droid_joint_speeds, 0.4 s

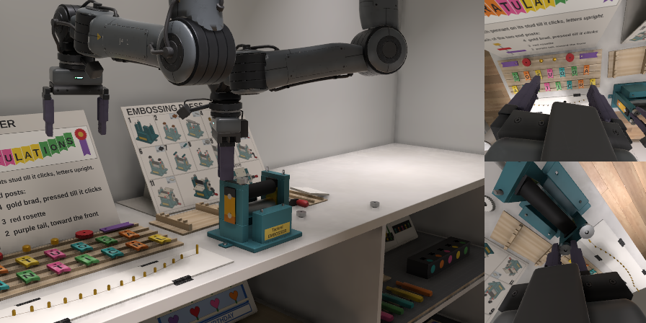R joints -8 3 -61 94 70 -84 116, 218 0 153, 0 0 -100, -82 57 0, 22. L joints -9 0 1 112 -2 -97 -15, 400 246 253, 10 0 -99, -29 -96 -3, 94. Torso joints 786. Base. Camera -635 790 413, 70 -69 -20, -70 -71 1

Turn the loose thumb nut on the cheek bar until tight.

[0.00, 0.00, 0.00, 0.00, 0.00, 0.00, 0.00, 0.66, 0.00, 0.00, 0.00, 0.00, 0.00, 0.00, 0.00, 0.00, 0.000, 0.000, 0.000, 0.000]
